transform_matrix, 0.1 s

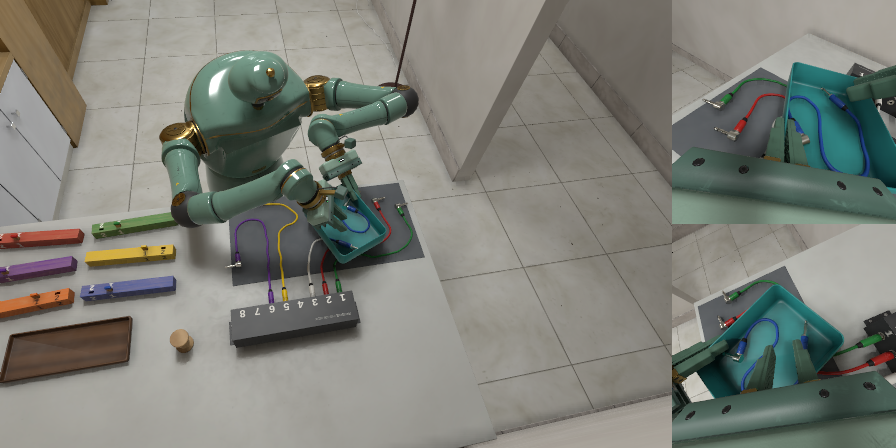R 703 10 116, 32 50 -81, 83 -55 -1, 25. L 628 109 78, 87 2 -50, 2 -100 0, 3. Camera 1132 -347 970, -43 33 -84, 54 84 6
right matrix: 0.448 0.835 0.320 0.703 0.669 -0.551 0.499 0.010 0.593 -0.009 -0.805 0.116; gripper: 0.025
left matrix: 0.496 0.024 0.868 0.628 0.012 -1.000 0.021 0.109 0.868 0.000 -0.497 0.078; gripper: 0.003

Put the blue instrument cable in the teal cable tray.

right matrix: 0.505 0.783 0.362 0.702 0.627 -0.621 0.469 -0.020 0.592 -0.010 -0.806 0.155
left matrix: 0.493 0.024 0.870 0.627 0.016 -1.000 0.019 0.109 0.870 0.004 -0.494 0.079; gripper: 0.000
